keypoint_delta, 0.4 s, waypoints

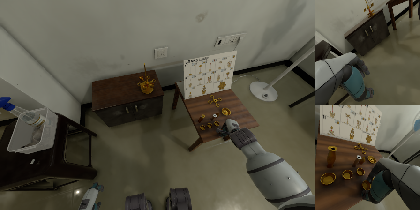R 433 769 271, 0 100 1, 52 -1 85, 16, tips 21 33 153, 23 84 155, 9 54 92. L -339 878 -88, 0 100 -1, 12 -1 -99, 45, tips 21 -25 153, 30 -91 154, 6 -91 154. Base. Head -7 58. Camera 1214, 0 85 53, 100 0 0

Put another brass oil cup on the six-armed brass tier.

R500500500508500514492500486t501510498i502490498m500499496 L500500500500500496499500505t500500500 B500500500 E501500
